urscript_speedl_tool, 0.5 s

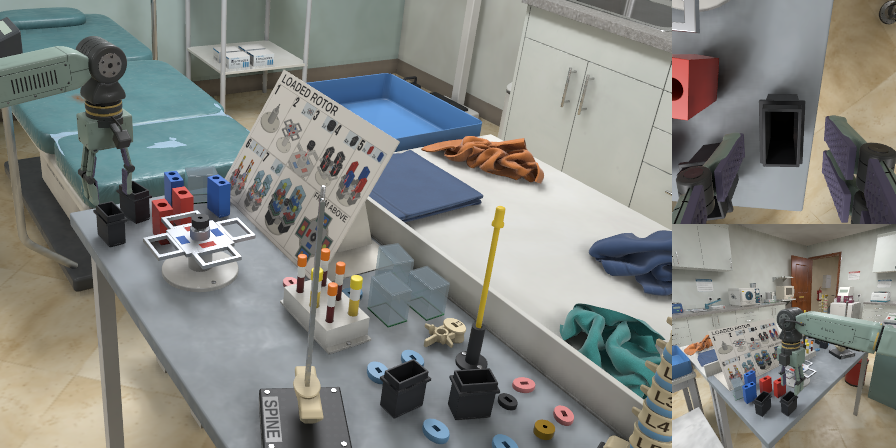R -368 672 1307, 0 100 0, -79 0 -61, 56. Base. Camera 788, 4 48 88, 100 -8 0

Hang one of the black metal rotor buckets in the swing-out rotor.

speedl(in_tool([-0.009, -0.001, 0.020, 0.00, 0.00, -0.01]), a=5)
rq_move(135)
set_base([0.000, 0.000, 0.000])
